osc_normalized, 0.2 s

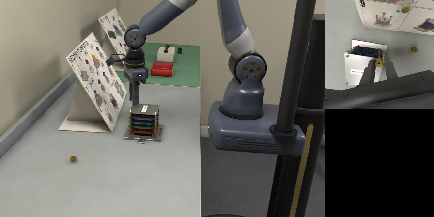R 448 57 110, 0 0 -100, 44 -90 0, 23. Base. Camera 262 1322 605, 6 -92 -38, -100 -8 4

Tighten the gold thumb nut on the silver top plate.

[0.003, 0.000, 0.000, -0.001, 0.000, 0.266, 0.43, 0.000, 0.000, 0.000]
